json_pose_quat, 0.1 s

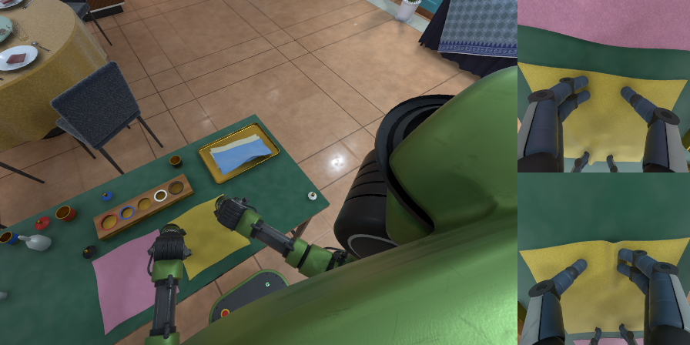R 399 -98 18, 0 0 -100, -100 2 0, 43, tips 0 -33 146, 12 28 147, -12 26 147. L 402 100 18, -1 0 -100, 100 -2 -1, 44, tips 0 33 146, 12 -30 147, -12 -27 147. Base. Head -32 60. Camera 88 -35 902, 42 -27 -87, -53 -85 0
{"right": {"position": [0.399, -0.098, 0.018], "rotation": [0.002, 0.700, -0.714, 0.000], "gripper": 0.043, "thumb": [0.000, -0.033, 0.146], "index": [0.012, 0.028, 0.147], "middle": [-0.012, 0.026, 0.147]}, "left": {"position": [0.402, 0.100, 0.018], "rotation": [0.003, -0.715, -0.699, 0.003], "gripper": 0.044, "thumb": [0.000, 0.033, 0.146], "index": [0.012, -0.030, 0.147], "middle": [-0.012, -0.027, 0.147]}, "base": [0.000, 0.000, 0.000], "head": [-0.559, 1.047]}

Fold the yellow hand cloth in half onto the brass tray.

{"right": {"position": [0.397, -0.099, 0.015], "rotation": [0.005, 0.700, -0.714, -0.004], "gripper": 0.040, "thumb": [0.000, -0.038, 0.146], "index": [0.012, 0.016, 0.147], "middle": [-0.012, 0.021, 0.147]}, "left": {"position": [0.400, 0.101, 0.015], "rotation": [0.006, -0.715, -0.699, 0.005], "gripper": 0.041, "thumb": [0.000, 0.032, 0.146], "index": [0.012, -0.028, 0.147], "middle": [-0.012, -0.026, 0.147]}, "head": [-0.557, 1.047]}
